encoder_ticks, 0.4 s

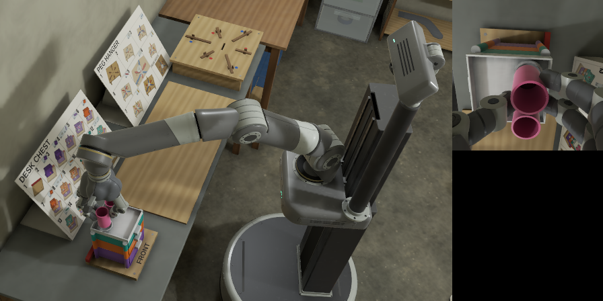R joints -28 46 -16 56 -17 95 2, 711 244 242, 0 0 -100, 96 -27 0, 21, tips 0 -22 175, 30 21 178, 0 22 178, -30 95 176. Torso joints 710. Base. Camera 458 1107 1608, -6 -63 -77, -100 -3 9
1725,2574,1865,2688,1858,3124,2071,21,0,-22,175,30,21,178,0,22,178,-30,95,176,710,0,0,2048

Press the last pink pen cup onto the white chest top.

1717,2552,1865,2742,1880,3054,2097,6,0,11,158,30,-8,165,0,-7,165,-30,95,176,710,0,0,2048
